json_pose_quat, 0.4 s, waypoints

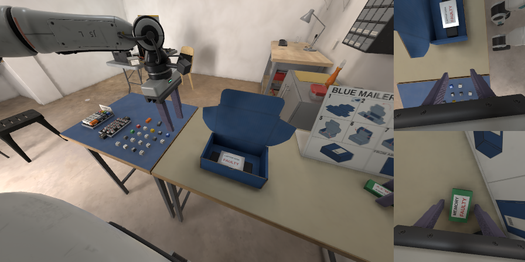R 576 -487 14, 0 0 -100, 84 -54 0, 83. L 460 253 182, 9 -9 -99, -100 -3 -9, 60. Base. Camera 147 33 473, 68 29 -67, 40 -92 0
{"right": {"position": [0.576, -0.487, 0.014], "rotation": [0.002, -0.877, -0.480, 0.001], "gripper": 0.083}, "left": {"position": [0.460, 0.253, 0.182], "rotation": [0.001, -0.714, 0.697, -0.062], "gripper": 0.060}, "base": [0.000, 0.000, 0.000]}

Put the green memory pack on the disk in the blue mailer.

{"right": {"rotation": [0.002, -0.878, -0.479, -0.001], "gripper": 0.043}, "left": {"position": [0.459, 0.253, 0.182]}}
